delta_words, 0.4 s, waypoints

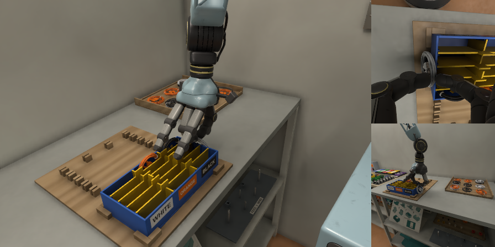R 11 399 625, -10 99 -13, -60 -16 -78, 6, tips 0 -16 158, 30 121 160, 0 14 160, -30 125 157. Base. Camera 1339, -3 49 87, 100 5 0

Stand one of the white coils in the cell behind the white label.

R right 1 up 3 away 1 close 6t500501500i500499501m500495497r500495505 B500500500
